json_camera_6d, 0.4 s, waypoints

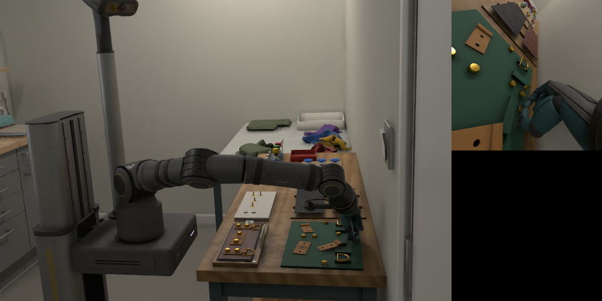R 336 232 1343, 20 97 12, 54 -21 81, 0, tips 15 32 90, 16 45 91, 5 37 57. Base. Camera 546, -6 -97 -22
{"arm": {"position": [0.336, 0.232, 1.343], "rotation": [-0.816, 0.102, 0.569, 0.541, -0.212, 0.813], "gripper": 0.000, "thumb": [0.015, 0.032, 0.090], "index": [0.016, 0.045, 0.091], "middle": [0.005, 0.037, 0.057]}, "base": [0.000, 0.000, 0.000]}

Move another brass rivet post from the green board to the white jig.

{"arm": {"position": [0.334, 0.223, 1.341], "rotation": [-0.816, 0.102, 0.569, 0.541, -0.212, 0.814], "gripper": 0.000, "thumb": [0.015, 0.036, 0.088], "index": [0.017, 0.041, 0.090], "middle": [0.005, 0.038, 0.054]}, "base": [0.000, 0.000, 0.000]}
